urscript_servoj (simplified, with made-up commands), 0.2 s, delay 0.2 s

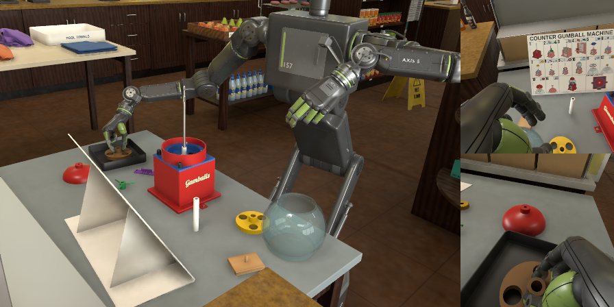R joints 0 41 30 58 78 -60 -27, 401 -573 36, 17 45 -88, 94 -34 1, 9, tips 16 29 124, 15 62 125, 7 45 62, -10 43 56, -22 42 50. L joints 99 75 -95 142 66 -53 87, 378 145 343, -1 -51 -86, -100 1 0, 31, tips 15 -24 124, 23 -69 125, 6 -70 125, -10 -40 66, -21 -39 59. Torso joints 425. Base. Camera 1319 616 722, -73 -53 -43, -60 80 5
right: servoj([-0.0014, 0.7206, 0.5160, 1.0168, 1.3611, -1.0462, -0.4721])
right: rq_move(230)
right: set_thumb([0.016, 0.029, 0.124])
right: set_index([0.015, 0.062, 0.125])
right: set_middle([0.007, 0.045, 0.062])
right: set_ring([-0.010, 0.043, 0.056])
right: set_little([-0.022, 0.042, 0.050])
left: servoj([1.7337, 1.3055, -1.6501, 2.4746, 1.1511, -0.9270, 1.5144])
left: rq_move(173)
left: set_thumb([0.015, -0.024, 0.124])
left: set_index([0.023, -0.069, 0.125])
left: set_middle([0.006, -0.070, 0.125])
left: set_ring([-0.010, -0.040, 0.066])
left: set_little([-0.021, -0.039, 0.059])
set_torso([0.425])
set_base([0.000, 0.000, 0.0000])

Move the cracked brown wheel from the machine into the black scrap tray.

right: servoj([0.0047, 0.7172, 0.5127, 1.0056, 1.3604, -1.0418, -0.4814])
right: rq_move(255)
right: set_thumb([0.017, 0.047, 0.118])
right: set_index([0.018, 0.044, 0.119])
right: set_middle([0.007, 0.044, 0.063])
left: set_thumb([0.014, -0.024, 0.124])
left: set_index([0.023, -0.070, 0.125])
set_base([0.000, 0.000, -0.0001])
